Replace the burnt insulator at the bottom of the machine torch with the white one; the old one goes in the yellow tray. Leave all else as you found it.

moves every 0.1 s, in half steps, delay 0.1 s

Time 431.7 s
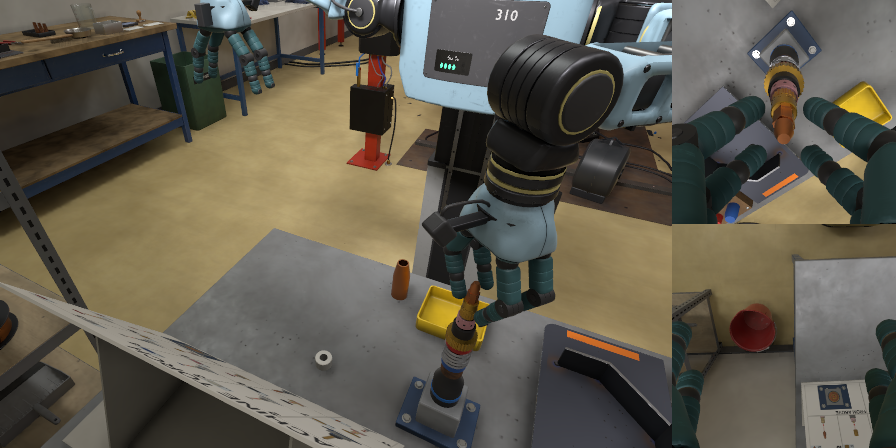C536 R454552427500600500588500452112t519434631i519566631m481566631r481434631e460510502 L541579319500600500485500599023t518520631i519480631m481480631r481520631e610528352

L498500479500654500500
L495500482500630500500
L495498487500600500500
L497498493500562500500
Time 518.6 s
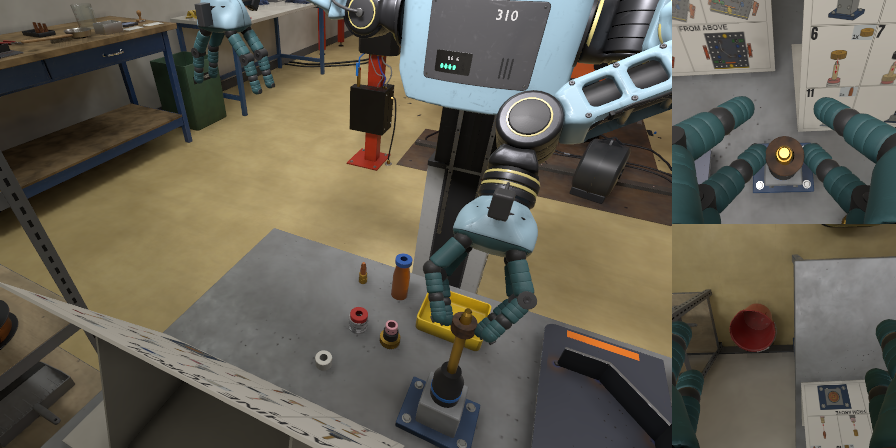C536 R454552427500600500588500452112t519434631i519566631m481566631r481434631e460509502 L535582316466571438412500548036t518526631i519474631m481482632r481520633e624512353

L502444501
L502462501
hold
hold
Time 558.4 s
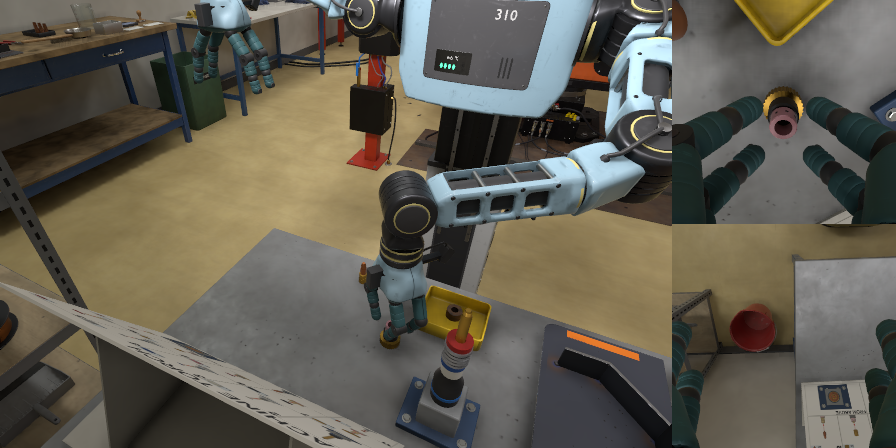C536 R454552427500600500588500452112t519434631i519566631m481566631r481434631e460509502 L523626351500600500538500408026t519521631i519479631m481479631r481521631e598559361

L504546501500500500500
L504530501
hold
hold
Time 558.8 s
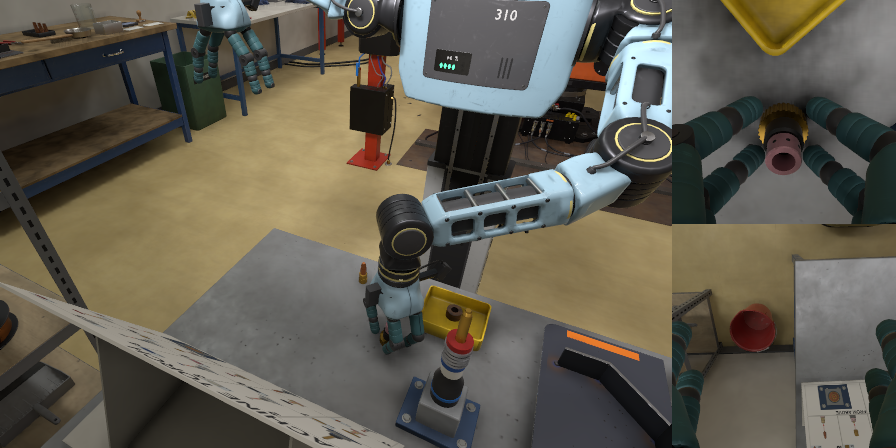C536 R454552427500600500588500452112t519434631i519566631m481566631r481434631e460509502 L523634351501600500538500408026t519521631i519479631m481479631r481521631e597562363

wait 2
Lt500495500i500505500m500505500r500495500
hold
Lt500495500i500505500m500505500
Lt500495500i500505500m500505500r500495500
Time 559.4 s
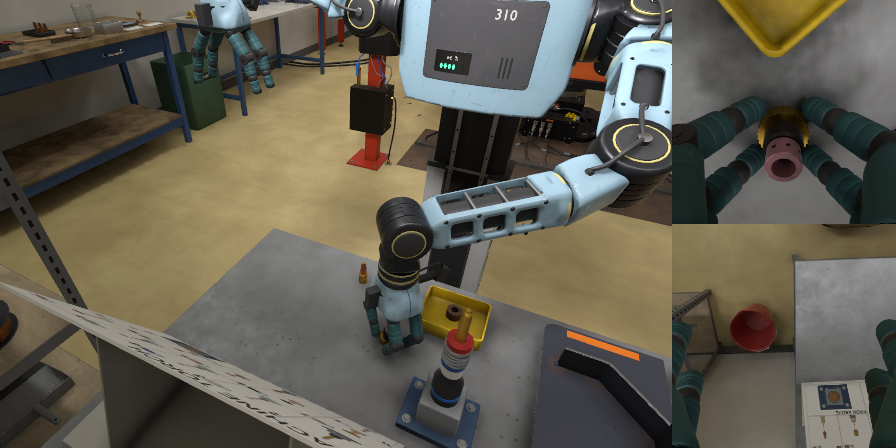C536 R454552427500600500588500452112t519434631i519566631m481566631r481434631e460509502 L523635351500600500538500408018t519517631i519483631m481482631r481518631e597562363

Lt500499500i500501500m500501500r500499500
Lt500496499i500506498m500507498r500494498
Lt500493497i500511495m500512495r500488495
Lt500490495i500515493m500516493r500485493
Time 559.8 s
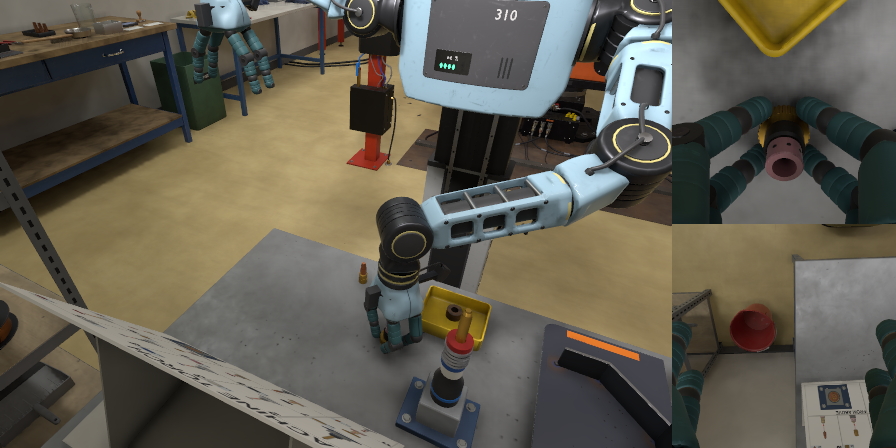C536 R454552427500600500588500452112t519434631i519566631m481566631r481434631e460509502 L523635351500600500538500408013t519515631i519485631m481484631r481516631e597562363

Lt500492496i500513494r500487494
L503496502i500511495m500512495r500488495
L502488501
L502476501
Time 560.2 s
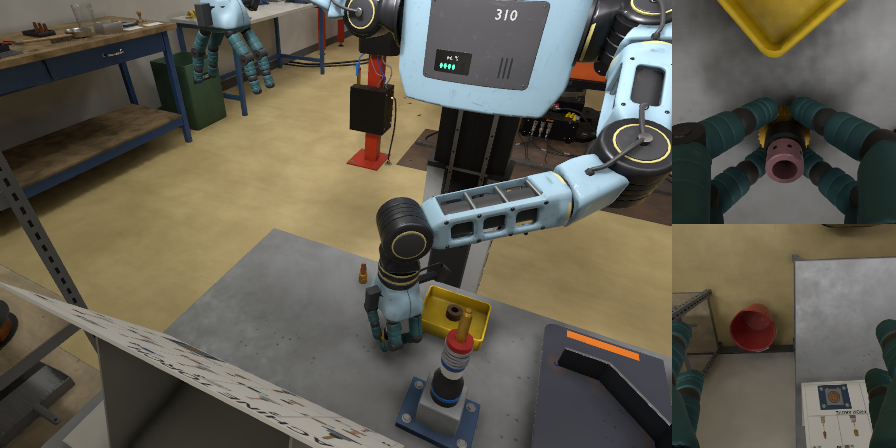C536 R454552427500600500588500452112t519434631i519566631m481566631r481434631e460509502 L523635351500600500538500408007t519511629i519488629m481488630r481513629e597562363

L502460501
L502446501500498500500
L503434499500494500500i500512495m500513495r500487495
L506428499500492500500t499492497i500514494m500515493r500485494
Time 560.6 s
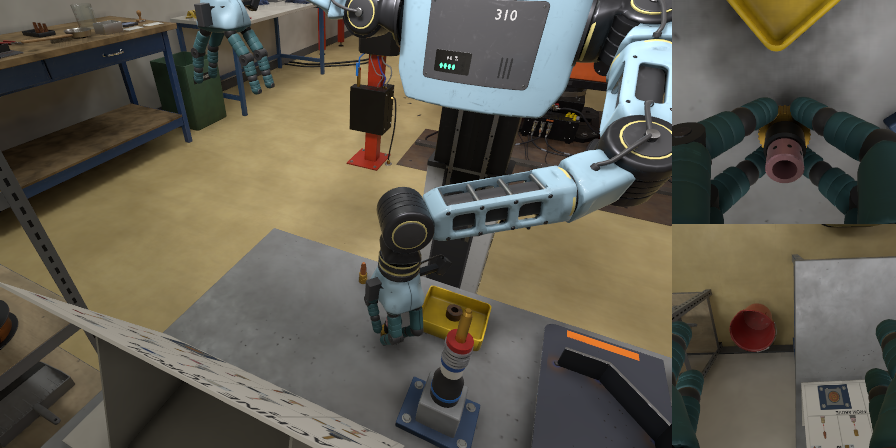C536 R454552427500600500588500452112t519434631i519566631m481566631r481434631e460509502 L523630351500600500538500408007t519511629i519488629m481488630r481513629e597560362

L505426496500490500500t499491496i500516493m500517492r500483492
L505426496502488501500t499490495i500517492m500517491r500482491
L505426496500488500500
L506428495500488500500
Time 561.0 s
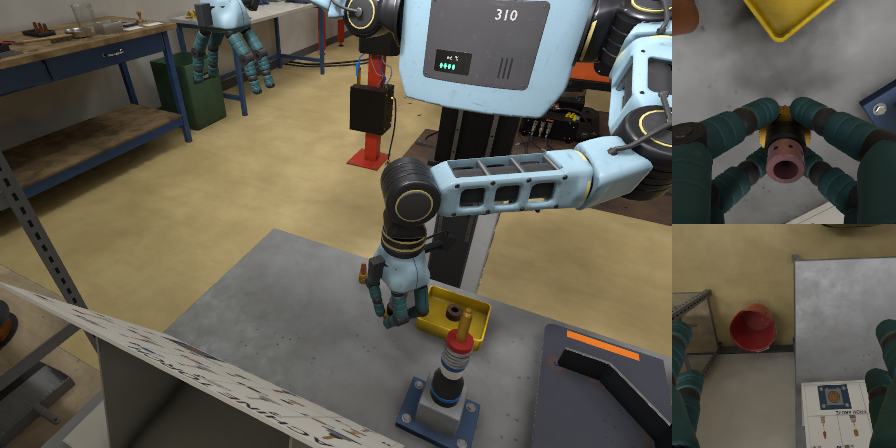C536 R454552427500600500588500452112t519434631i519566631m481566631r481434631e460509502 L523617350500600500544500410005t519511629i519489629m481489629r481512629e600555359

L505426493500488500500
L506428495500486500500
L507426493500486500500
L507428493501484498500
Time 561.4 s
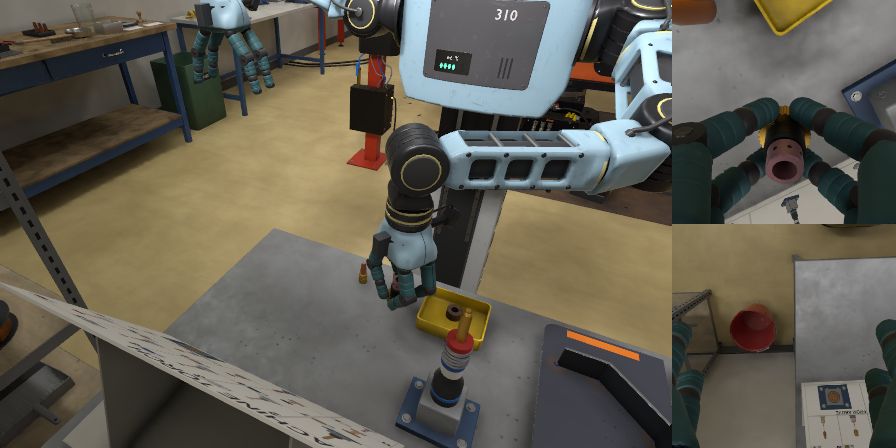C536 R454552427500600500588500452112t519434631i519566631m481566631r481434631e460509502 L524607349500600500549500413005t519511629i519489629m481489629r481512629e600551357

L506426492501484498500
L506428492500484500500
L507428490500486500500
L509428487500484500500
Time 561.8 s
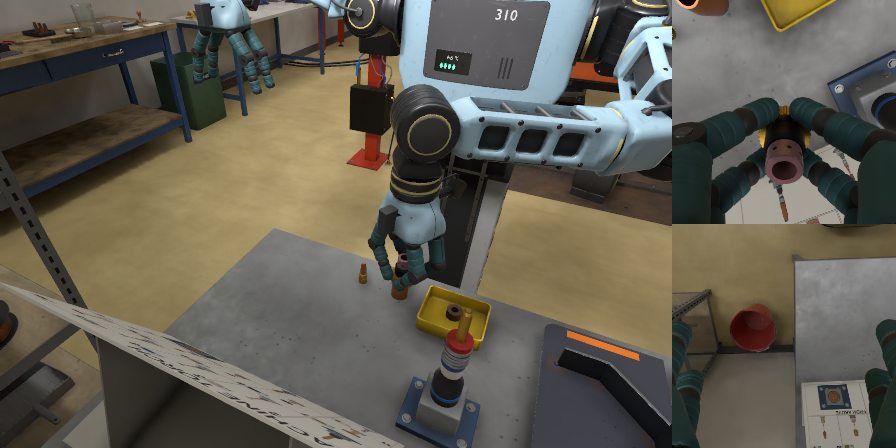C536 R454552427500600500588500452112t519434631i519566631m481566631r481434631e460509502 L524594348500600500558500418005t519511629i519489629m481489629r481512629e600545356

L511428484500486500500
L512432479500484500500
L514436473500486500500
L517440468500484500500
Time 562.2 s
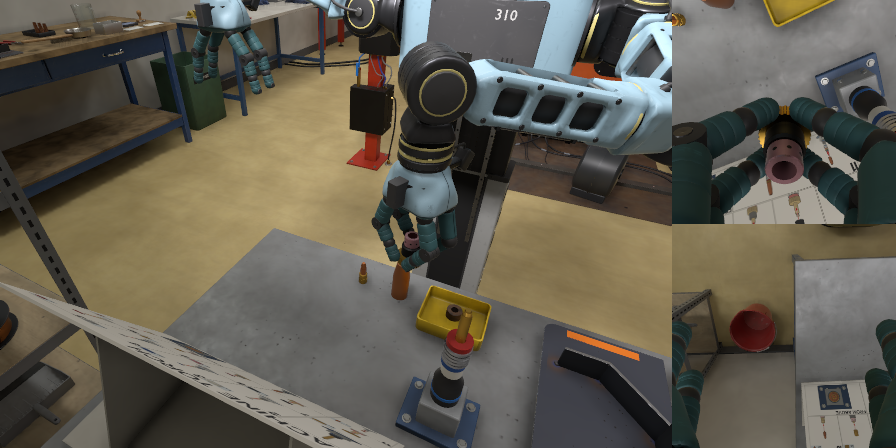C536 R454552427500600500588500452112t519434631i519566631m481566631r481434631e460509502 L525583345500600500564500423005t519511629i519489629m481489629r481512629e601540355

L520446460500486500500
L523454453500486500500e508464496
L526466448500486500500e511464495
L527476443500488500500
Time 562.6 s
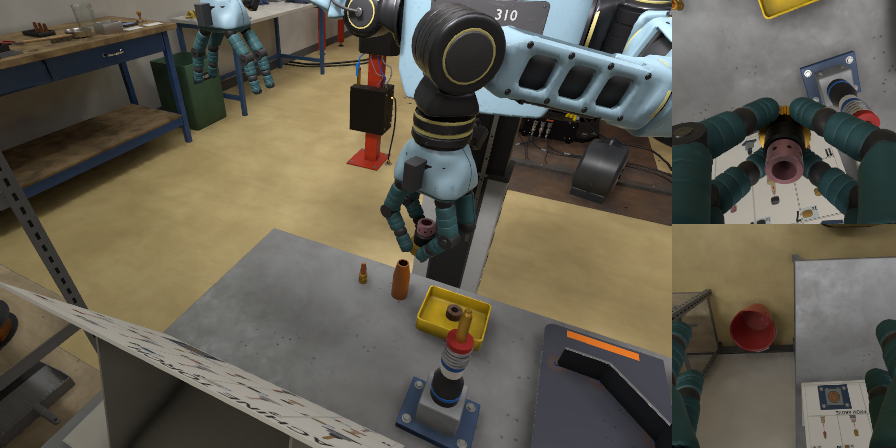C536 R454552427500600500588500452112t519434631i519566631m481566631r481434631e460509502 L528574338500600500570500429005t519511629i519489629m481489629r481512629e602535354

L527486443500488500500
L527494443500490500500
L527498443500490500500
L526502445497490501500
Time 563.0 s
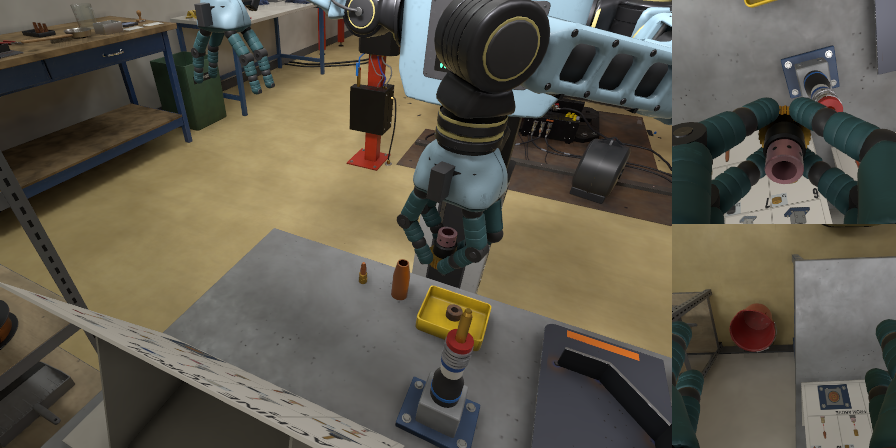C536 R454552427500600500588500452112t519434631i519566631m481566631r481434631e460509502 L531572330500600501574500433005t519511629i519489629m481489629r481512629e603533354

L525504449497490501500
L524508456
L520514465500494500500
L513522477
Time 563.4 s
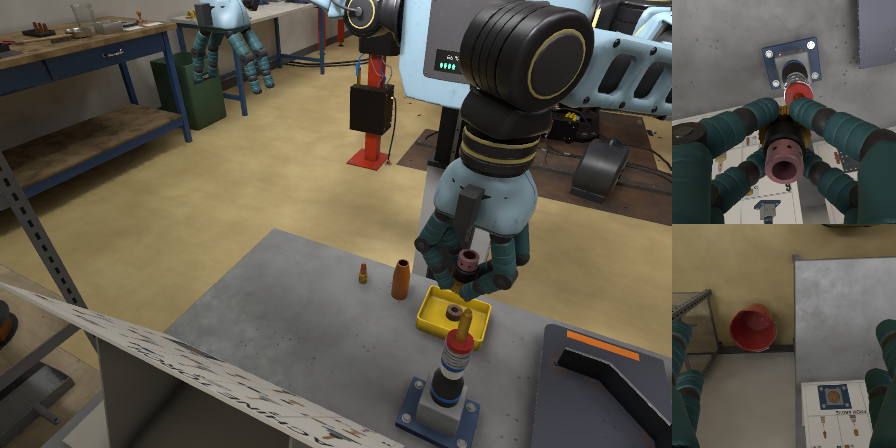C536 R454552427500600500588500452112t519434631i519566631m481566631r481434631e460509502 L535573321500600500578500437005t519511629i519489629m481489629r481512629e603532354

L508522488
hold
hold
hold
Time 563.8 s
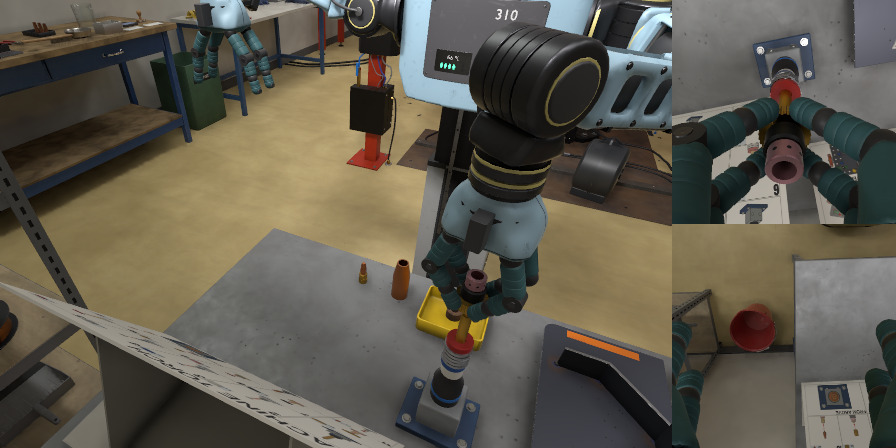C536 R454552427500600500588500452112t519434631i519566631m481566631r481434631e460510502 L536577318500600501578500438005t519511629i519489629m481489629r481512629e603533354

hold
L505504503
L505508503
L505514503
L503516502
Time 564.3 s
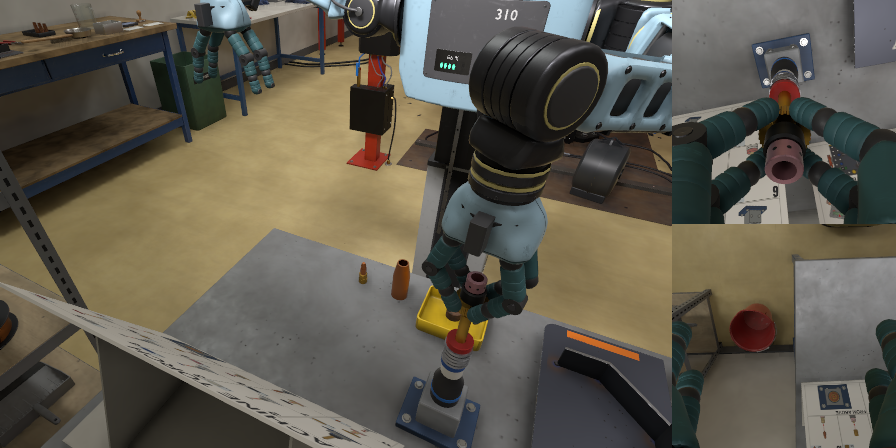C536 R454552427500600500588500452112t519434631i519566631m481566631r481434631e460509502 L536578318500600500578500438005t519511629i519489629m481489629r481512629e604534353

L503518502
L503520502
L503524502
L503530502
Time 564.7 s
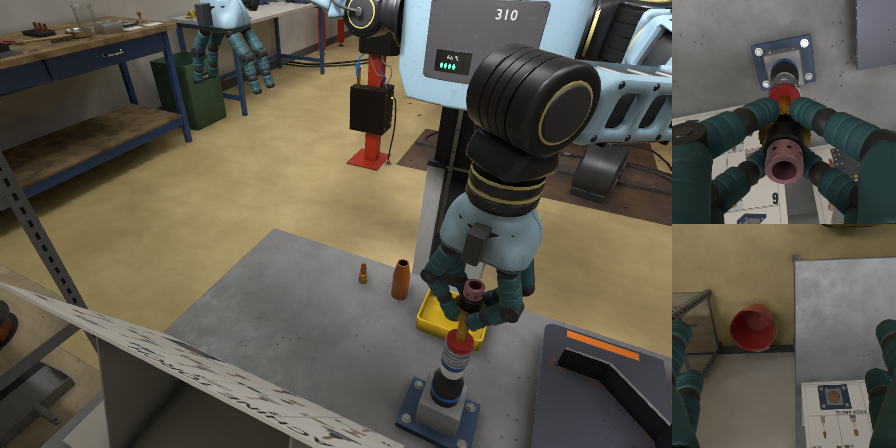C536 R454552427500600500588500452112t519434631i519566631m481566631r481434631e460509502 L536581318500600500578500438005t519511629i519489629m481489629r481512629e604536353

L503534502
L503538502
L504536501
L504534501
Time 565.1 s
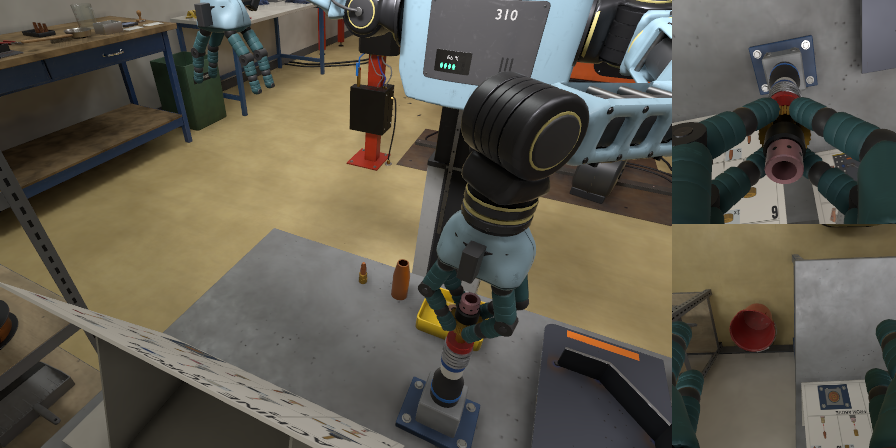C536 R454552427500600500588500452112t519434631i519566631m481566631r481434631e460509502 L536586318500600500578500438005t519511629i519489629m481489629r481512629e604538353

L503524502
hold
hold
hold
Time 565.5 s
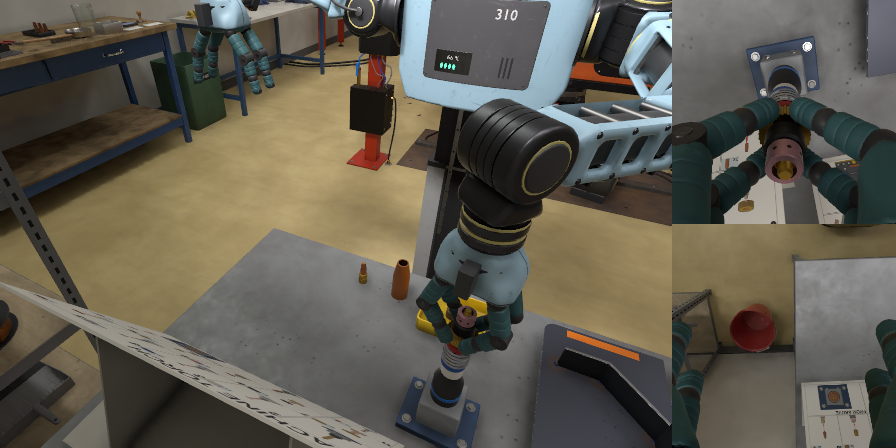C536 R454552427500600500588500452112t519434631i519566631m481566631r481434631e460509502 L536590318500600500578500438005t519511629i519489629m481489629r481512629e604540354

L504500501500514500500
L504500501500536500500
L504500501500574500500
L504500501500608500500
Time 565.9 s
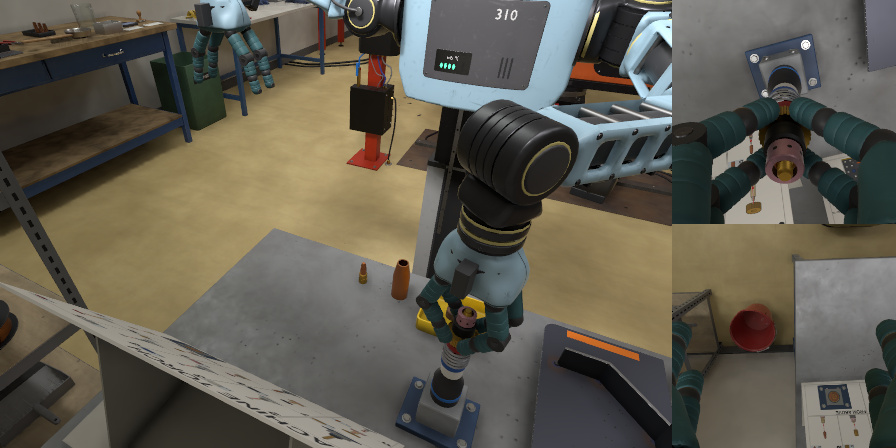C536 R454552427500600500588500452112t519434631i519566631m481566631r481434631e460510502 L536590318500600500567500426005t519511629i519489629m481489629r481512629e604540354

L504500501500632500500
L504500501499644502500
L503500499499648502500
L503500499500650500500
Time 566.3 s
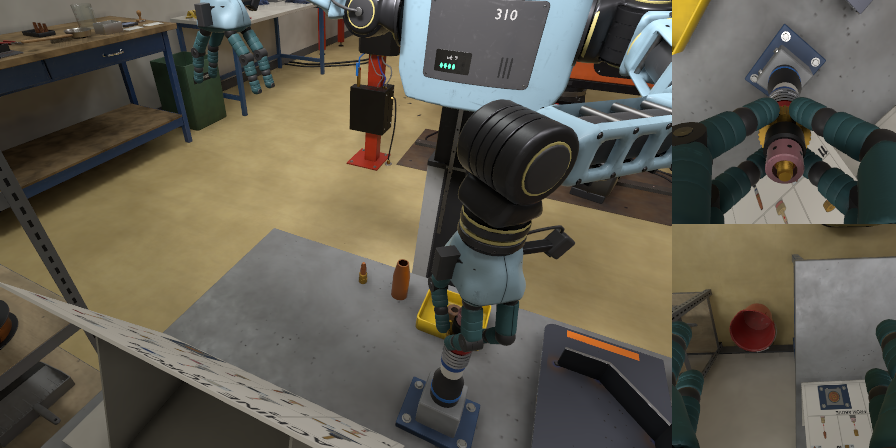C536 R454552427500600500588500452112t519434631i519566631m481566631r481434631e460509502 L536591318500600500508500400005t519511629i519489629m481489629r481512629e604539353

L502500501500648500500
L502500501500648500500
L502500501500648500500
L502500501499650502500
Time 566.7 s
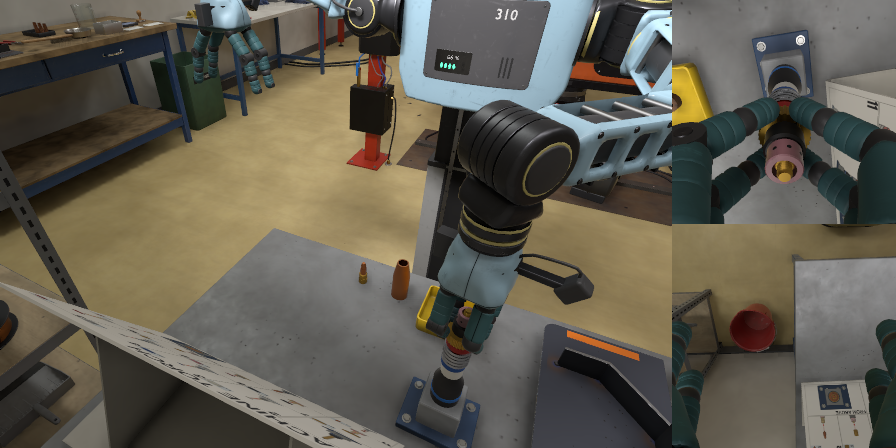C536 R454552427500600500588500452112t519434631i519566631m481566631r481434631e460509502 L536591318500600500425500433005t519511629i519489629m481489629r481512629e604538353

L502500501499650502500
L502500501499650502500
L502500501500650500500
L502500501500650500500
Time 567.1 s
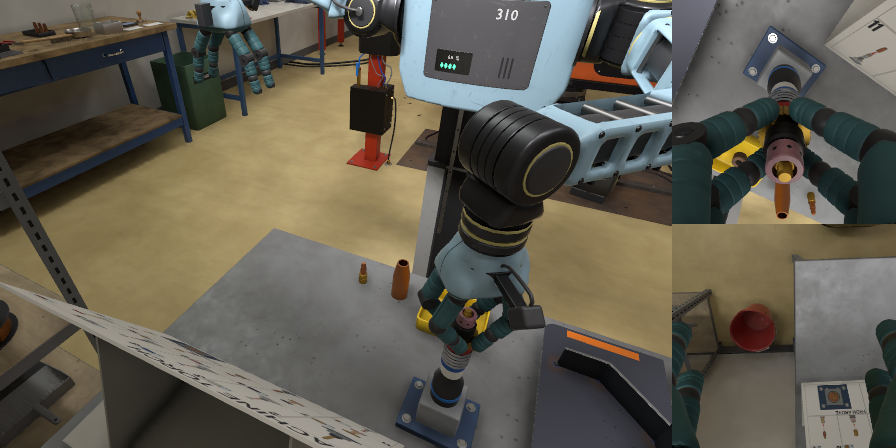C536 R454552427500600500588500452112t519434631i519566631m481566631r481434631e460509502 L536591318500600500400500500005t519511628i519489629m481489629r481512629e605537353

L502500501500650500500
L503500502500648500500
L503500502500648500500
L503500502500648500500
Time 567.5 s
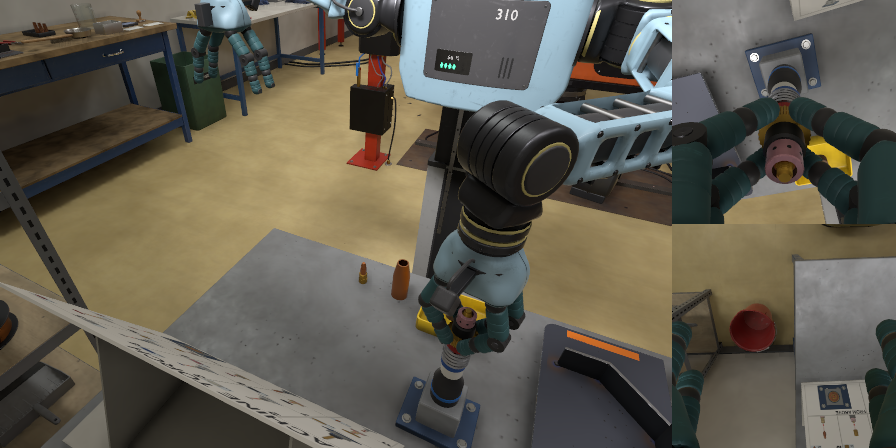C536 R454552427500600500588500452112t519434631i519566631m481566631r481434631e460509502 L536591318501600500440500580005t519511628i519489629m481489629r481512629e604537353

L503500502502650501500
L503500502502650501500
L503500502502650501500
L503500502500644500500
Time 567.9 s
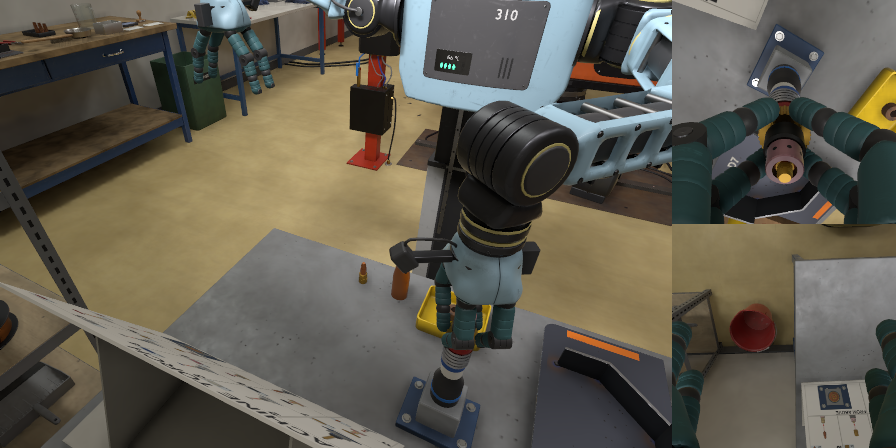C536 R454552427500600500588500452112t519434631i519566631m481566631r481434631e460509502 L536591318500600500508500600005t519511628i519489629m481489629r481512629e605536353

L503500502500624500500
L503500502500598500500
L503500502500560500500
hold
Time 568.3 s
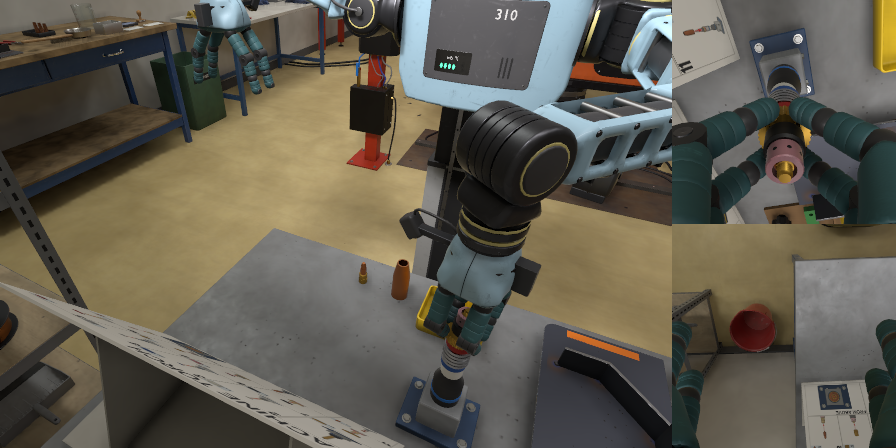C536 R454552427500600500588500452112t519434631i519566631m481566631r481434631e460510502 L536591318500600500568500573005t519511628i519489629m481489629r481512629e605536353

L503500502500512500500
hold
hold
hold
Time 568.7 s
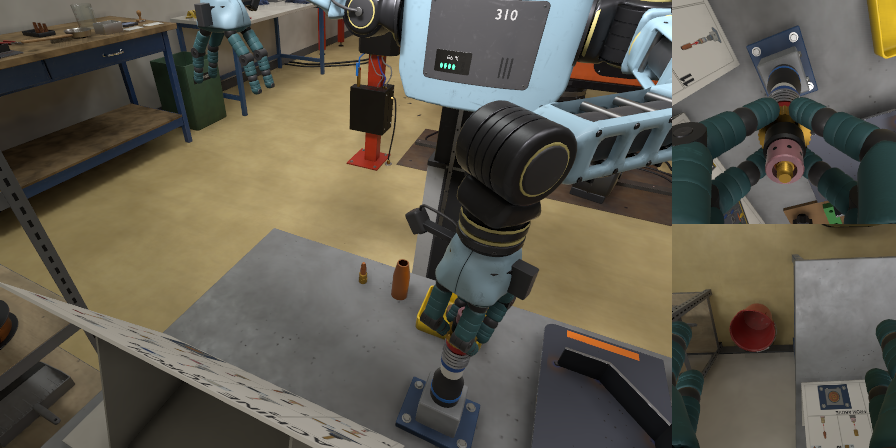C536 R454552427500600500588500452112t519434631i519566631m481566631r481434631e460509502 L536591318501600500574500567005t519511628i519489629m481489629r481512629e605536353

L503500502502496501500t499493497i500514493m500514493r500485493
L503498502502492501500t499499500i500505498m500505498r500494498
L503498502500482500500t499507502i500495501m500495501r500504501
L503498502500468500500t499509502i500491502m500492502r500508502
L503500502500430500500t500509502i500490502m500491502r500509502
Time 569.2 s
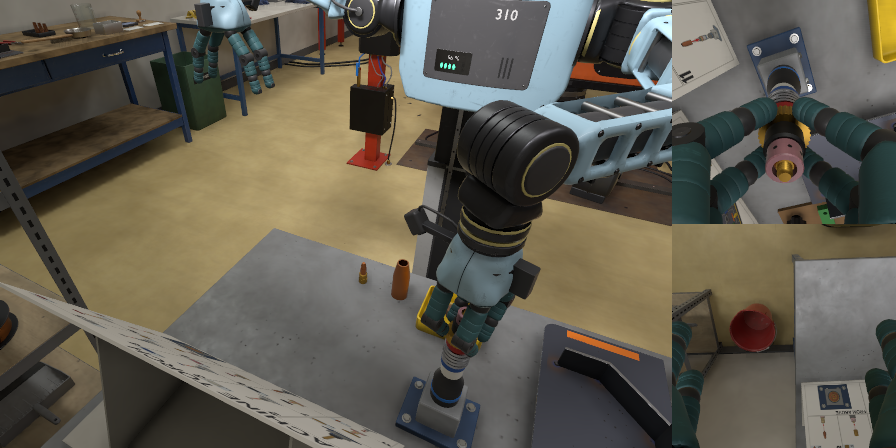C536 R454552427500600500588500452112t519434631i519566631m481566631r481434631e460509502 L536591318500600500568499573014t519516630i519486630m481485630r481515630e604536353

L503500502499392502500i500491502m500492502r500508502
L504498501500362500500t500502501i500496501m500496501r500504501
L504498501500348500500t500499500i500499500m500499500r500501500
L504498501500344500500i500501500m500501500r500499500
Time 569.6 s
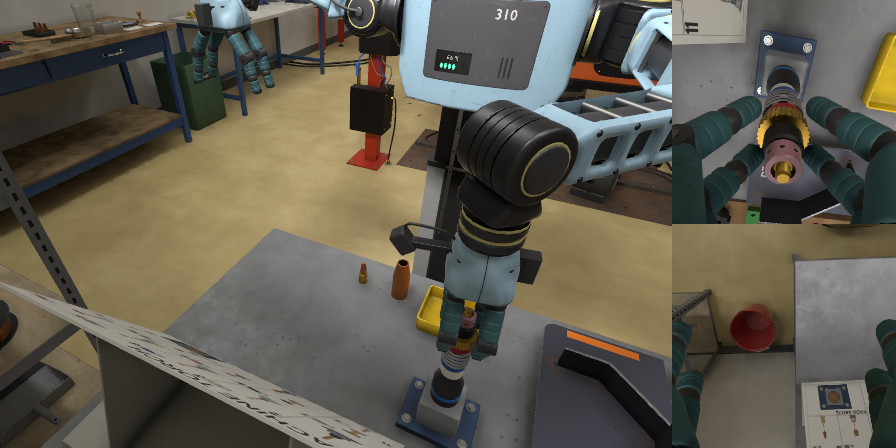C536 R454552427500600500588500452112t519434631i519566631m481566631r481434631e460509502 L536591318500600500520500598027t519521631i519478631m481478632r481522632e605536353

L503500502500342500500i500502500
L503500502500342500500
L503500502500342500500
L503498499498342499500
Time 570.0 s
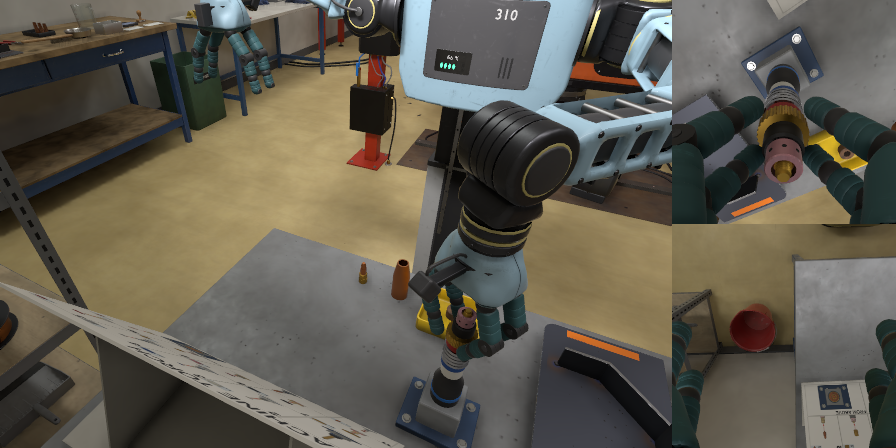C536 R454552427500600500588500452112t519434631i519566631m481566631r481434631e460509502 L536591318500600501438500578024t519520631i519480631m481479632r481521632e605537353

L503498499498342499500
L503498502498342499500
L503500502500342500500
L503500502500342500500
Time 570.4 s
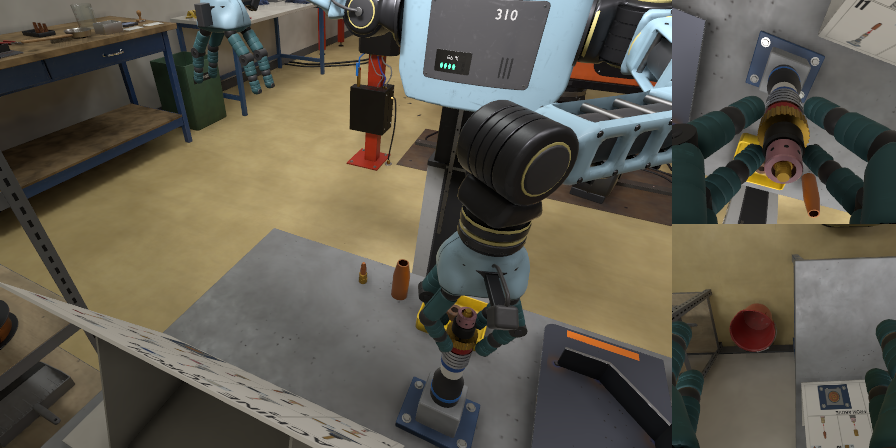C536 R454552427500600500588500452112t519434631i519566631m481566631r481434631e460509502 L536591318500600500400500491023t519520631i519480631m481479632r481521632e605537353

L503500502500342500500
L503498502500342500500
L503498502500342500500
L503498499500342500500
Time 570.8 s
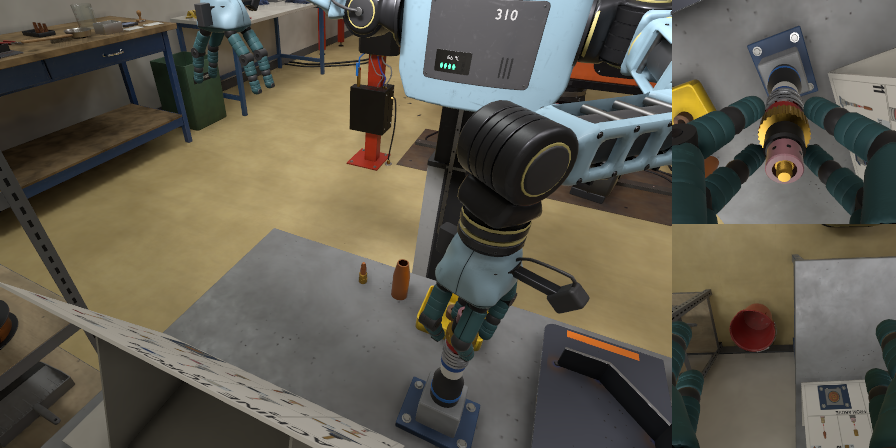C536 R454552427500600500588500452112t519434631i519566631m481566631r481434631e460509502 L536591318500600500435500424023t519520631i519480631m481479632r481520632e605538353

L503500499500342500500
L504500501500342500500
L503500502500342500500
L503498502500342500500
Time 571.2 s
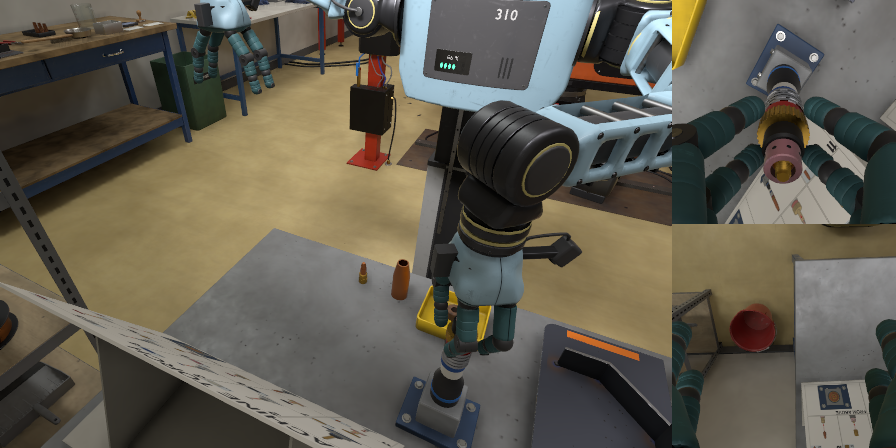C536 R454552427500600500588500452112t519434631i519566631m481566631r481434631e460509502 L536591318500600500517500401023t519520631i519480631m481479632r481520632e604538353

L503498502500342500500
L503498502500342500500
L503500502500348500500
L503500502500370500500
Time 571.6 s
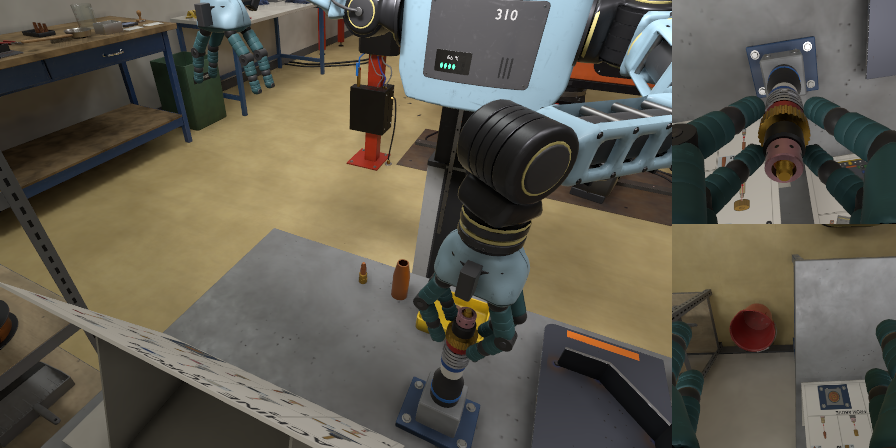C536 R454552427500600500588500452112t519434631i519566631m481566631r481434631e460509502 L536591318500600500591500459023t519520631i519480631m481479632r481520632e604539353

L503500502500400500500e493512503
L503498499500438500500
hold
hold
